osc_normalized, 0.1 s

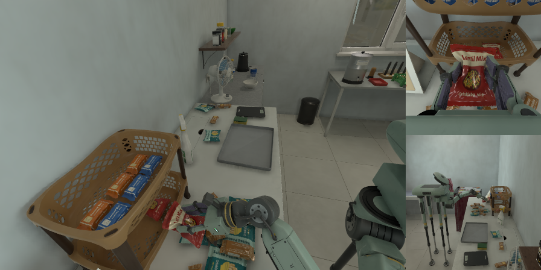R 779 132 1086, 88 0 -47, 0 -100 0, 52. Base. Camera 604 429 1627, 26 -79 -56, -96 -26 -7

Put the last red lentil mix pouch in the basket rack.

[0.073, 0.001, 0.015, -0.004, -0.026, -0.006, 0.13, 0.000, 0.000, 0.000]
